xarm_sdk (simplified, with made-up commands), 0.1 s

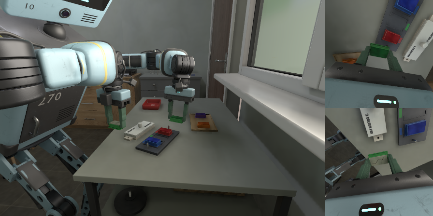R 380 -36 89, -1 1 -100, 98 -21 -1, 49. L 570 110 73, -7 -8 -99, -99 10 6, 49. Base. Camera 697 -515 320, -28 91 -31, 96 29 -2
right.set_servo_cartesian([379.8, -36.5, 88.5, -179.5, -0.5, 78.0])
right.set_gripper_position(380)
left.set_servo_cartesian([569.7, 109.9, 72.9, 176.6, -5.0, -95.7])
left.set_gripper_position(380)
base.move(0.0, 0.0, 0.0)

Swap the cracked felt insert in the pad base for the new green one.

right.set_servo_cartesian([345.3, -52.9, 88.5, -179.1, -0.2, 78.0])
right.set_gripper_position(345)
left.set_servo_cartesian([541.8, 66.5, 70.9, 175.3, -6.3, -100.6])
left.set_gripper_position(340)
base.move(-0.1, -0.3, 0.0)
